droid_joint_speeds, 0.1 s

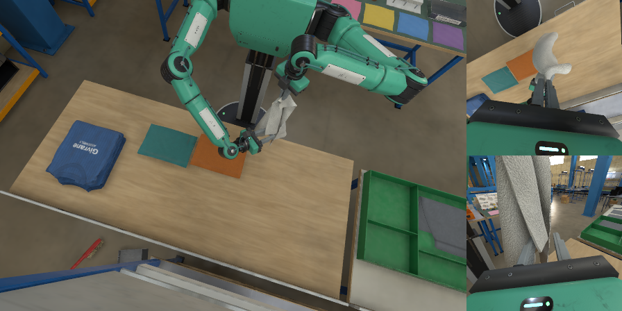R joints 85 5 -123 66 12 73 48, 501 148 1186, -70 71 -11, 69 70 17, 35. L joints 104 41 -79 120 109 -102 -133, 451 145 1402, 0 0 -100, 57 82 0, 4. Torso joints 892. Base. Camera 1034 64 2123, -38 -4 -93, -28 96 8

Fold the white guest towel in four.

[0.01, 0.02, 0.00, 0.06, 0.00, -0.04, 0.00, 0.80, 0.00, 0.00, 0.00, 0.00, 0.00, 0.00, 0.00, 1.00, 0.000, 0.000, 0.000, 0.00]
